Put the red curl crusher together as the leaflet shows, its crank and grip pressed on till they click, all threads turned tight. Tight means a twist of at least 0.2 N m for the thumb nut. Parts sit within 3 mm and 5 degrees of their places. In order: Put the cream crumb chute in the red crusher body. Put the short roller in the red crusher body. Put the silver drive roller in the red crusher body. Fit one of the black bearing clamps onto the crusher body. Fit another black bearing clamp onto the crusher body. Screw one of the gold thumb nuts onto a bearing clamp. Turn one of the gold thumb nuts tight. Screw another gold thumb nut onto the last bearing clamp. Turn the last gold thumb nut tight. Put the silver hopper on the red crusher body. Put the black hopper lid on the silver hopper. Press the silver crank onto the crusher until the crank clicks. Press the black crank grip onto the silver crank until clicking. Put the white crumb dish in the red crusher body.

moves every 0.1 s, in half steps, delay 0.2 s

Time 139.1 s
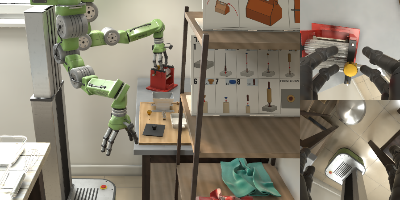C524 R472700576500600500423500436126t518426647i518574647m482574647r482426647e425645637 L524679787512599496474499403039t518528646i518473647m482473647r482527646e445626761

L492500514500382500500
L492500511500386500500t500499500i500502500m500502500r500498500
L493498510501424499500t500493500i500508500m500508500r500492500
L496498504501468499500t500489500i500511500m500511500r500489500
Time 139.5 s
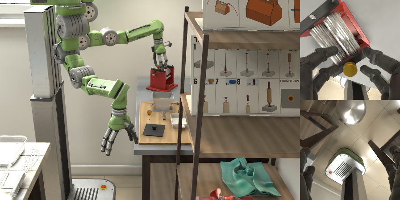C524 R472700576500600500423500436126t518426647i518574647m482574647r482426647e425645637 L524679790511599506555499416039t518527646i518473647m482473647r482527646e445627760

L497498500500494500500t500492498i500513496m500513496r500487496
Lt500500501i500501500m500501500r500499500
Lt500498501i500501501m500500501r500501500
Lt500487496i500517494m500522492r500479492
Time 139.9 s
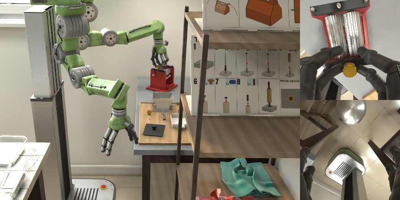C524 R472700576500600500423500436126t518426647i518574647m482574647r482426647e425645637 L523679791510599509573499432017t518518645i518485645m482481646r482519646e445627759

Lt500472485i500538478m500541476r500460477
L497500500500506500500t500472482i500540471m500546468r500454469
L501498496500542500500t500509504i500487506m500501500r500498501
L504498490500586500500t500510504i500485506r500498501
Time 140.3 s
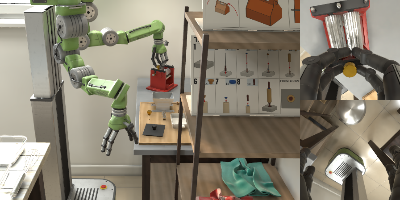C524 R472700576500600500423500436126t518426647i518574647m482574647r482426647e425645637 L523679791510599509573499432000t518507642i518497640m482483646r482518646e445627759

L504498487500612500500t500509504i500486506m500502500r500497501
L503500486500618500500
L500500486499618499500m500505499r500495499
L496500485500620500500r500494498
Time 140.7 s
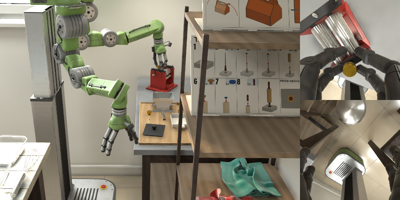C524 R471700576500600500423500436126t518426647i518574647m482574647r482426647e425645637 L524679789513599502521500402016t518516646i518484646m482481647r482519648e445629760

L493500487500620500500m500506499r500494498
L490500487500618500500t500499500i500501500r500493498
L487500490499618501500m500506499
L484500493499618501500m500507498r500492498
